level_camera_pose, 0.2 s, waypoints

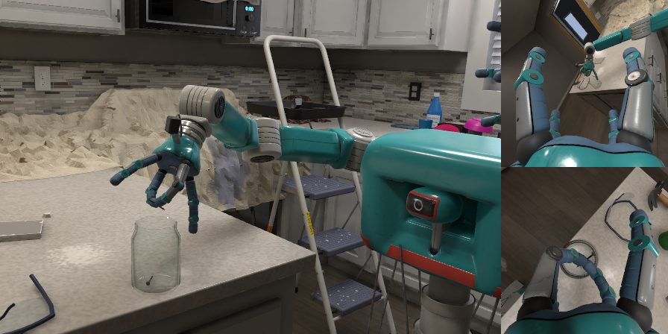R -145 235 759, -28 73 -63, -65 34 68, 0, tips 0 -5 111, 80 0 120, 0 6 111, -80 0 120. L 374 5 766, -96 7 26, 26 -2 97, 126, tips 0 73 123, 73 0 123, 0 -73 123, -73 0 123. Camera 372, 1 21 98, 100 -4 0
R464559440472573437435534568000t500500500i500500500m500500500r500500500 L594501441404507526526498597126t500500500i500500500m500500500r500500500

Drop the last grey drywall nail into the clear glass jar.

R464559439472573437435534568000t500501498m500496496r499500500
